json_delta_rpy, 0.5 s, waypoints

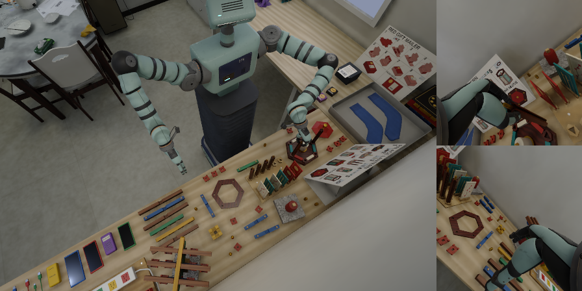R 314 -460 1079, 0 0 -100, 100 0 0, 81, tips 13 -10 103, 18 89 104, 3 90 105. L 518 124 1029, 0 0 -100, -98 -20 0, 6, tips 13 -25 104, 13 -51 105, 6 -37 53. Base. Camera 765 -464 2052, -40 19 -90, 51 86 -4

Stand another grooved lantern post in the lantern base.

{"right": {"position": {"x": 0.0, "y": -0.1, "z": 0.0}}, "left": {"position": {"x": 36.1, "y": 105.6, "z": -15.2}, "rotation": {"roll": -0.2, "pitch": 0.2, "yaw": 11.7}, "grip": 0.00, "thumb": {"thumb_x": 0.9, "thumb_y": -11.3, "thumb_z": -3.4}, "index": {"index_x": 1.6, "index_y": 11.0, "index_z": -3.6}, "middle": {"middle_x": 0.0, "middle_y": -0.1, "middle_z": 0.0}}, "base": {"forward": -0.1, "left": 0.1, "turn_left": 0.0}}
